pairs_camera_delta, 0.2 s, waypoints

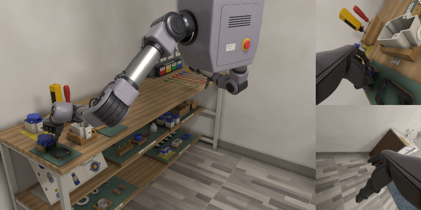R 365 -116 1784, -1 90 43, 99 -5 13, 96, tips 15 -12 123, 26 105 124, 5 106 125, -16 106 122, -40 102 103. L -457 147 1241, -27 88 40, 44 48 -76, 0, tips 16 -36 108, 22 -56 110, 5 -43 71, -11 -41 63, -27 -38 57. Base. Camera 1455, 1 -92 -39

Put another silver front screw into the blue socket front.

R: position x=+0 y=+0 z=+0 | L: position x=-1 y=+1 z=+0 rotation rx=-0.3 ry=-0.2 rz=+0.4 thumb thumb_x=+0 thumb_y=-2 thumb_z=-1 index index_x=+0 index_y=+1 index_z=-1 middle middle_x=+0 middle_y=+0 middle_z=+0 ring ring_x=+0 ring_y=+0 ring_z=+0 little little_x=+0 little_y=+0 little_z=+0 | base forward=+0 left=+0 turn_left=+0.0
